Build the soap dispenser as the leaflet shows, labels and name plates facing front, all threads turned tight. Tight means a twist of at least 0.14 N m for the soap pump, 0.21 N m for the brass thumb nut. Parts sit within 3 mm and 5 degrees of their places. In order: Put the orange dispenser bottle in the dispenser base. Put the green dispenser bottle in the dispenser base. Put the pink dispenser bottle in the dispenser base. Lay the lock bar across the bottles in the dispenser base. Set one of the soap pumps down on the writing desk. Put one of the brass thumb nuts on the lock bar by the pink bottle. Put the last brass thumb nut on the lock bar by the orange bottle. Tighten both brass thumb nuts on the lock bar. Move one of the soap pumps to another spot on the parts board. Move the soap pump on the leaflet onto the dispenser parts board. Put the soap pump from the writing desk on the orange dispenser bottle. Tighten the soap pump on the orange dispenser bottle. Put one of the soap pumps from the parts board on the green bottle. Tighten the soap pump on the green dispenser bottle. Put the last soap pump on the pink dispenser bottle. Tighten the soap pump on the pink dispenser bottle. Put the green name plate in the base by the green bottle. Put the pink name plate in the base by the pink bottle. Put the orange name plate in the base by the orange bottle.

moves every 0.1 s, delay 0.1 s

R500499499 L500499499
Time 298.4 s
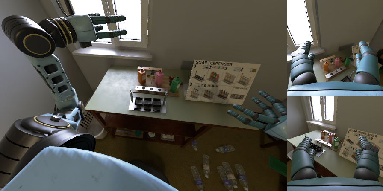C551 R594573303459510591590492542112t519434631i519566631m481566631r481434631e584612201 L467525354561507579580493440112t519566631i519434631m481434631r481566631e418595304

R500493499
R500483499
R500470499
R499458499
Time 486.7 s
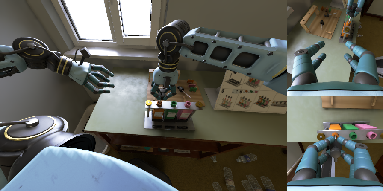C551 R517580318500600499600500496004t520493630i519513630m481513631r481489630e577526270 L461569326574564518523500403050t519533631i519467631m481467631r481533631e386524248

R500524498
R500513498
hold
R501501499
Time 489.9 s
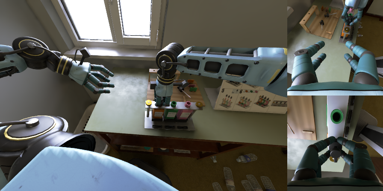C551 R518592318499600500495500400002t520494629i519512630m481513631r481489630e575523269 L461569326574564518523500403050t519533631i519467631m481467631r481533631e386524248

R500500499500533500500
R501500498500524500500
R501500498500521500500
R500499499500494500500
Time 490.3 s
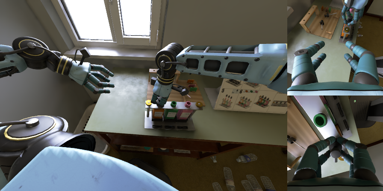C551 R517592318500600500448500414002t520494629i519512630m481513630r481489630e574520269 L461569326574564518523500403050t519533631i519467631m481467631r481533631e386524248

hold
hold
hold
hold
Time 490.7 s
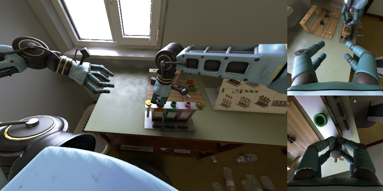C551 R517592318500600500453500412002t520494629i519512630m481512630r481489630e574521269 L461569326574564518523500403050t519533631i519467631m481467631r481533631e386524248

Rt499510495i500483492m500480491r500518491
Rt499501499i500492497m500490496r500508496
Rt499489501i500504500m500503500r500495500
Rt499485501i500509501m500509500r500490500
Rt499486501i500510501m500510500r500490500
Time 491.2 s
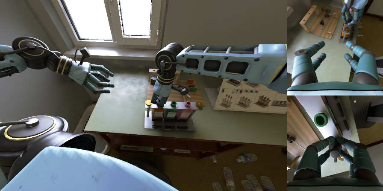C551 R517592318500600500453500412006t520490630i519513630m481513631r481487630e574521269 L461569326574564518523500403050t519533631i519467631m481467631r481533631e386524248

Rt499490501i500509501m500510501r500492501
Rt499498501i500504501m500504501r500497501
Ri500501500m500501500
Rt500502500m500499500r500501500
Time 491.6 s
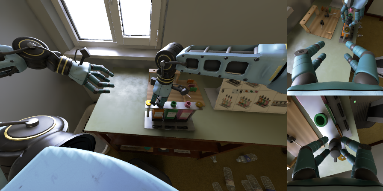C551 R517592318500600500453500412029t518477631i519523631m481523631r481478631e574521269 L461569326574564518523500403050t519533631i519467631m481467631r481533631e386524248

Ri500499500
Rm500499500
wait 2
Rt500505500i500495500m500495500r500505500
R501500498500503500500
R501500498500521500500t500505500i500495500m500495500r500505500
R501500498500540500500t500505500i500495500m500495500r500505500
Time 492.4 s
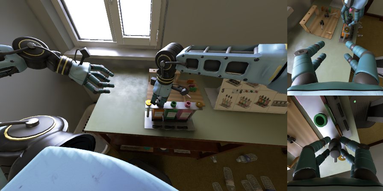C551 R517592318500600500451500413019t519482631i519518631m481518631r481482631e574521269 L461569326574564518523500403050t519533631i519467631m481467631r481533631e386524248

R500500499500554500500t500505500i500495500m500495500r500505500
R500500499500558500500t500505500i500495500m500495500r500505500
R500500499500559500500t500501500i500501500m500498500r500499500
R501500499500560500500t500505498i500492497m500492497r500508497
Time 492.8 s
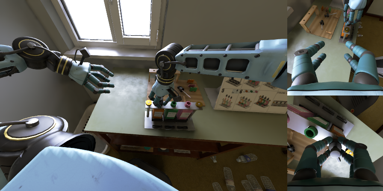C551 R517592318500600500408500460011t519487632i519514631m481514632r481486631e572517268 L461569326574564518523500403050t519533631i519467631m481467631r481533631e386524248

R501500498500560500500t500511494i500483492m500484492r500517492
R501499499500556500500t500515493i500477489m500478489r500523489
R500499499500539500500
hold
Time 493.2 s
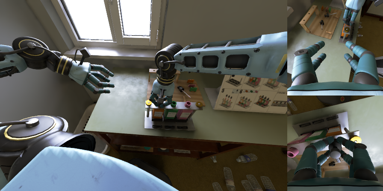C551 R517592318500600500405500530005t519490630i519511630m481511630r481489630e568513266 L461569326574564518523500403050t519533631i519467631m481467631r481533631e386524248

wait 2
R501499498500500500500
Rt499509496i500485493m500485493r500515493
R500498498t500503499i500495498m500495498r500505498
R500495499t500499500i500501500m500501500r500499500
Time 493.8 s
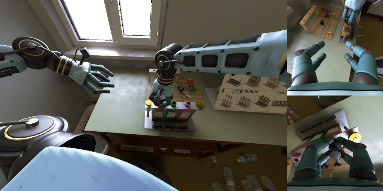C551 R518592318500600500408500539005t519490630i519511630m481511630r481489630e567512265 L461569326574564518523500403050t519533631i519467631m481467631r481533631e386524248

R500483499t500497500i500503500m500503500r500497500
R500472499500496500500t500495500i500504500m500504500r500496500
R501468498501477500500t499491500i500508500m500508500r500492500
R501476498500454500500i500507500e507501499
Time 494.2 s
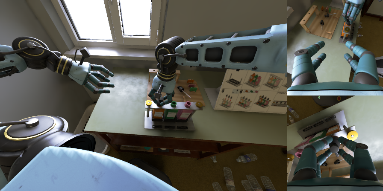C551 R517586318500600500407500536014t519485630i519516631m481516631r481485631e567511264 L461569326574564518523500403050t519533631i519467631m481467631r481533631e386524248

R501487499500439500500r500495500
R501495499500433500500i500502500m500502500r500498500
R501498499500432500500
R500499498500432500500
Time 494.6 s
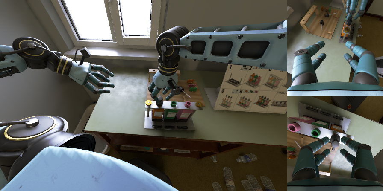C551 R517581318500600500407500464026t519479630i519521631m481522631r481479631e571512265 L461569326574564518523500403050t519533631i519467631m481467631r481533631e386524248

R500499498500432500500
R500500499500432500500
R500500499501432500500
R500500499501432500500
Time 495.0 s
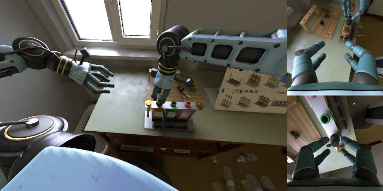C551 R517581318500600500466500406027t519479630i519521631m481522631r481479631e574518267 L461569326574564518523500403050t519533631i519467631m481467631r481533631e386524248

R501500498500432500500
R501500498500432500500e503510504
R501500499500432500500
R500499499501432500500
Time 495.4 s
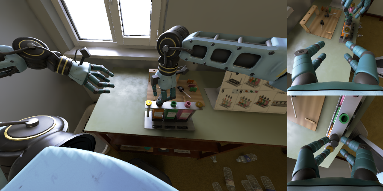C551 R517581318500600500548500412027t519479630i519521631m481522631r481479631e576523269 L461569326574564518523500403050t519533631i519467631m481467631r481533631e386524248

R500499499500433500500
R501499499500433500500
R501500499500432500500
R501500499500432501500
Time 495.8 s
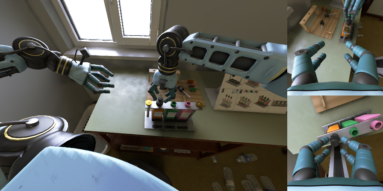C551 R517581318500600500597500477027t519479630i519521631m481522631r481479631e577527270 L461569326574564518523500403050t519533631i519467631m481467631r481533631e386524248

R500500498500432500500
R500500498500432500500
R500499498500432500500
R501501499500436501500
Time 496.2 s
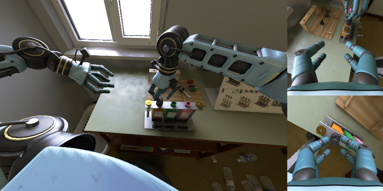C551 R517581318500600500581500558027t519479630i519521631m481522631r481479631e578531272 L461569326574564518523500403050t519533631i519467631m481467631r481533631e386524248

R501511499500456501500
R501521499500478500500e501509502
R500528498
R500534497
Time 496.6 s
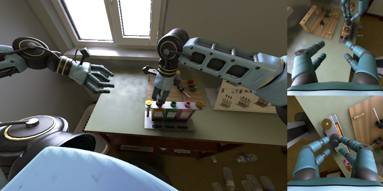C551 R518583319499600501544499590025t519479630i519520628m481522631r481479631e579534273 L461569326574564518523500403050t519533631i519467631m481467631r481533631e386524249

R500534497i500502505
R501501502500500500500t500498500i500505508m500502500r500498500
Rt500498501i500507509
Ri500509509
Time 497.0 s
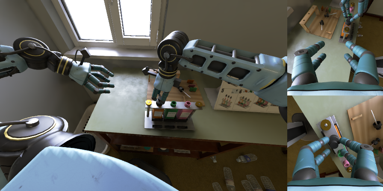C551 R517583320499600505543496590023t519478630i519517627m481522631r481478631e580533272 L461569326574564518523500403050t519533631i519467631m481467631r481533631e386524249

Ri500512507
Ri500514506
R501505500i500515505
Ri500516504
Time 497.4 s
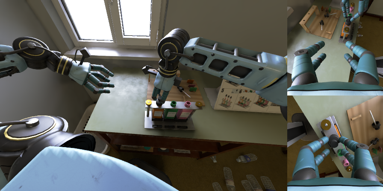C550 R517582320499600505543496590025t519477631i519517632m481523631r481477631e580533272 L461569326574564518523500403050t519533631i519467631m481467631r481533631e386524249

R501504500i500517503
R501504500i500518503
R501503500i500519502
R501502500i500519502
R501501499i500515501
R501498498i500496498
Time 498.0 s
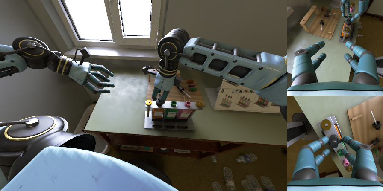C551 R517583319499600504543497590038t519477631i519531634m481524631r481477631e579533272 L461569326574564518523500403050t519533631i519467631m481467631r481533631e386524249

R501496497499500500500t500503499i500490497m500497500r500502500
R500492496497500500500i500495498m500498500
R500488496495497500500t500506498i500491497m500492498r500509498
R499490497496485499500t500501500i500494499m500499500r500501500
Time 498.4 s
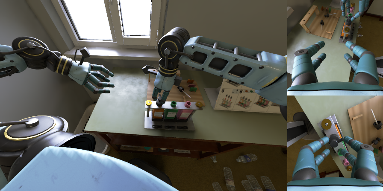C551 R518582319500600502543498590033t519479631i519528632m481522631r481478631e579533272 L461569326574564518523500403050t519533631i519467631m481467631r481533631e386524248

R500495498498472499500t500499501i500495500
R500498499500463500500t500499501i500499500m500500501r500500501
R501502499500463500500t500499501i500498501m500501501r500498501
R501510499500475500500
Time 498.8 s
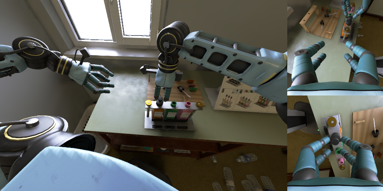C551 R517579318500600499516501599027t519480631i519522631m481520631r481480631e578533272 L461569326574564518523500403050t519533631i519467631m481467631r481533631e386524248

R500519498500488500500r500499500
R500524499i500499500
R500525498
R501522499
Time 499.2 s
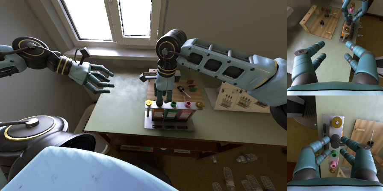C551 R517585318501600499494501600025t519479631i519521631m481520631r481479631e578536273 L461569326574564518523500403050t519533631i519467631m481467631r481533631e386524248

R501517498
R501510498
hold
hold
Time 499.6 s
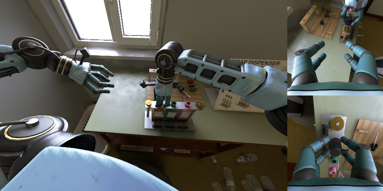C551 R517591318501600499494501600025t519479631i519521631m481520631r481480631e579539273 L461569326574564518523500403050t519533631i519467631m481467631r481533631e386524248

R500500499
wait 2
Rt500502500i500498500m500498500r500501500
Rt500506500i500495500m500495500r500505500
R500500500500503500500i500495500m500495500
R500500500500521500500t500506500i500495500m500495500r500505500
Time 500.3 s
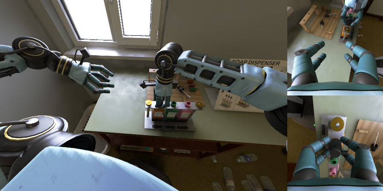C551 R517592318501600499494501600021t519481631i519519631m481519631r481481631e579539273 L461569326574564518523500403050t519533631i519467631m481467631r481533631e386524248

R500500500500542500500t500506500i500495500m500495500r500505500
R501500499501557500500t500504500i500495500m500495500r500505500
R501500498501562500500t500500499i500497500m500499500r500499500
R501500498500563500500t500507497i500492497m500491496r500508497e501492498
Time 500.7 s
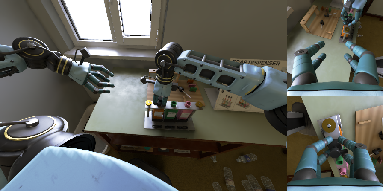C551 R517592319500600498535501594011t519487632i519514631m481515632r481486631e578539273 L461569326574564518523500403050t519533631i519467631m481467631r481533631e386524248

R501500499500563500500t500513494i500484492m500483492r500516493
R501500499500562500500t500517493i500479489m500477489r500522489
R500499499500562500500t500514493
R500499499501563500500i500480490r500520490
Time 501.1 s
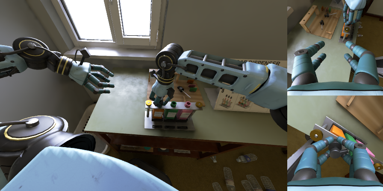C551 R517593319499600499591501542005t519490630i519511630m481511630r481489630e579536273 L461569326574564518523500403050t519533631i519467631m481467631r481533631e386524248

R500499499501563500500t499513494m500480490
R500499498500563500500
R500499499500563500500
R500499499500563500500
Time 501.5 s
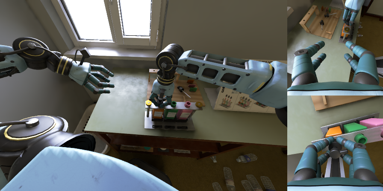C551 R517593319499600500594501466003t519491630i519511630m481511630r481489630e579534272 L461569326574564518523500403050t519533631i519467631m481467631r481533631e386524248

R500499499500562500500e496488498
R501499498500562500500
R501499499500563500500
R501499499500563500500
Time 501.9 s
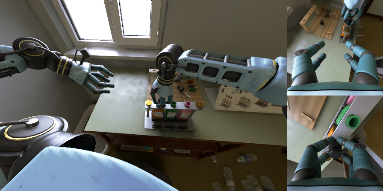C551 R517593319499600500543501410003t519491630i519511630m481511630r481489630e578530271 L461569326574564518523500403050t519533631i519467631m481467631r481533631e386524248

R500499499500563500500
R500499499500563499500
R500499499500563499500
R500499499500562500500
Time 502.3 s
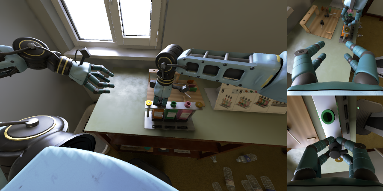C551 R517593319500600501466501406003t519491630i519511630m481511630r481489630e577527271 L461569326574564518523500403050t519533631i519467631m481467631r481533631e386524248

R501499499501562500500
R501499499501562500500
R501499499500563500500
R500499499500563500500
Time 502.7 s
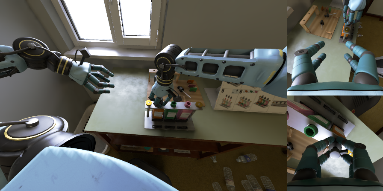C551 R517593319501600501410501457003t519491630i519511630m481511630r481489630e575523270 L461569326574564518523500403050t519533631i519467631m481467631r481533631e386524248

R500499499500559500500
R500499499500541500500
hold
R501499499500506500500
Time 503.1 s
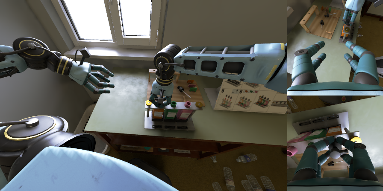C551 R517593319501600500403501525003t519491630i519511630m481511630r481489630e572519269 L461569326574564518523500403050t519533631i519467631m481467631r481533631e386524248

hold
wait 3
R501498499t499510495i500483491m500482491r500517492
R501496499500498500500t499501498i500493496m500493496r500506497
R501493499500487500500t499491501i500506500m500506500r500494500
